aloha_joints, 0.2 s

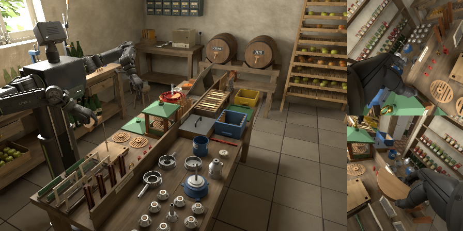R joints 105 74 -97 129 87 -56 37, 443 -190 352, -9 19 -98, 90 43 -1, 45, tips 13 11 105, 20 69 105, 5 68 105, -9 36 47, -19 35 42. L joints 119 70 -111 133 77 -59 44, 445 194 352, -1 0 -100, -91 42 0, 64, tips 13 -1 104, 20 -77 105, 5 -77 105, -9 -34 55, -18 -32 50. Torso joints 837. Base. Camera 1235 -869 907, -40 78 -47, 89 45 -2
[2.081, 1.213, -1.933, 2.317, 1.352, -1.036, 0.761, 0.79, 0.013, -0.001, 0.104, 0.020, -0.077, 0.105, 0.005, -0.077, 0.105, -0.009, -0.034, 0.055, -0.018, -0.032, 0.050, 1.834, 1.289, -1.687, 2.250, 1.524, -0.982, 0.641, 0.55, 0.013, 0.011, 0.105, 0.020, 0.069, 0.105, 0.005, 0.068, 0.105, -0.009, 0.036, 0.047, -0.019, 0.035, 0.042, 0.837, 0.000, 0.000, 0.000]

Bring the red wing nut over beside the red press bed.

[2.088, 1.223, -1.930, 2.334, 1.350, -1.044, 0.769, 0.79, 0.013, -0.001, 0.104, 0.020, -0.077, 0.105, 0.005, -0.078, 0.105, -0.009, -0.034, 0.055, -0.018, -0.032, 0.050, 1.839, 1.302, -1.684, 2.267, 1.524, -0.986, 0.647, 0.37, 0.015, 0.035, 0.100, 0.018, 0.056, 0.104, 0.005, 0.057, 0.103, -0.009, 0.036, 0.047, -0.018, 0.035, 0.042, 0.837, 0.033, 0.007, 0.003]
